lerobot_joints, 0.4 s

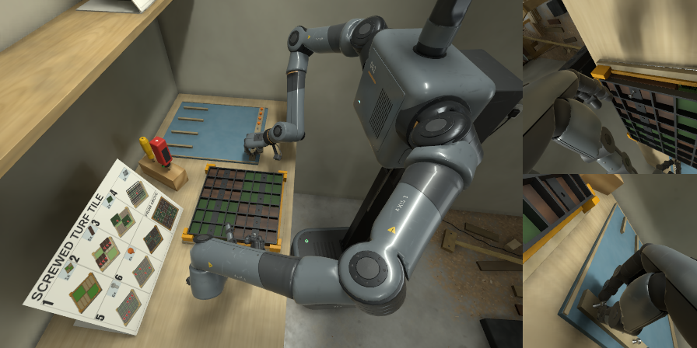R joints 47 61 -106 115 -3 -81 112, 450 -242 900, 8 -33 -94, 97 -19 15, 0, tips 17 34 123, 24 55 125, 6 44 71, -13 41 63. L joints 52 62 -71 77 137 -84 130, 486 195 997, -3 -97 -24, 76 -18 63, 94, tips 17 8 123, 29 -101 125, 6 -103 125, -13 -40 67. Torso joints 826. Base. Camera 448 561 1726, -3 -63 -77, -100 5 0
{"right_j1.pos": 47.2, "right_j2.pos": 61.3, "right_j3.pos": -105.8, "right_j4.pos": 115.1, "right_j5.pos": -3.0, "right_j6.pos": -80.5, "right_j7.pos": 111.8, "right_grip.pos": 0, "right_thumb_x.pos": 16.5, "right_thumb_y.pos": 33.9, "right_thumb_z.pos": 123.3, "right_index_x.pos": 24.2, "right_index_y.pos": 55.2, "right_index_z.pos": 124.8, "right_middle_x.pos": 5.6, "right_middle_y.pos": 43.9, "right_middle_z.pos": 71.3, "right_ring_x.pos": -13.2, "right_ring_y.pos": 40.5, "right_ring_z.pos": 63.2, "left_j1.pos": 51.8, "left_j2.pos": 61.7, "left_j3.pos": -71.3, "left_j4.pos": 77.5, "left_j5.pos": 136.6, "left_j6.pos": -84.4, "left_j7.pos": 130.3, "left_grip.pos": 98, "left_thumb_x.pos": 17.3, "left_thumb_y.pos": 8.2, "left_thumb_z.pos": 122.8, "left_index_x.pos": 28.6, "left_index_y.pos": -101.4, "left_index_z.pos": 124.6, "left_middle_x.pos": 5.6, "left_middle_y.pos": -102.5, "left_middle_z.pos": 124.6, "left_ring_x.pos": -13.1, "left_ring_y.pos": -40.3, "left_ring_z.pos": 66.8, "t1.pos": 826.4, "forward.pos": 0.0, "left.pos": 0.0, "turn_left.pos": 0.0}

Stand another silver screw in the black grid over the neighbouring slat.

{"right_j1.pos": 47.8, "right_j2.pos": 63.3, "right_j3.pos": -104.8, "right_j4.pos": 117.8, "right_j5.pos": -1.8, "right_j6.pos": -80.4, "right_j7.pos": 110.6, "right_grip.pos": 0, "right_thumb_x.pos": 17.2, "right_thumb_y.pos": 36.6, "right_thumb_z.pos": 122.7, "right_index_x.pos": 24.3, "right_index_y.pos": 52.3, "right_index_z.pos": 123.6, "right_middle_x.pos": 5.6, "right_middle_y.pos": 43.9, "right_middle_z.pos": 71.2, "right_ring_x.pos": -13.2, "right_ring_y.pos": 40.6, "right_ring_z.pos": 63.1, "left_j1.pos": 51.8, "left_j2.pos": 61.6, "left_j3.pos": -71.3, "left_j4.pos": 77.4, "left_j5.pos": 136.5, "left_j6.pos": -84.4, "left_j7.pos": 130.4, "left_grip.pos": 98, "left_thumb_x.pos": 17.2, "left_thumb_y.pos": 8.1, "left_thumb_z.pos": 122.8, "left_index_x.pos": 28.7, "left_index_y.pos": -101.4, "left_index_z.pos": 124.5, "left_middle_x.pos": 5.6, "left_middle_y.pos": -103.0, "left_middle_z.pos": 124.6, "left_ring_x.pos": -13.2, "left_ring_y.pos": -40.5, "left_ring_z.pos": 66.9, "t1.pos": 826.4, "forward.pos": 0.0, "left.pos": 0.0, "turn_left.pos": 0.0}
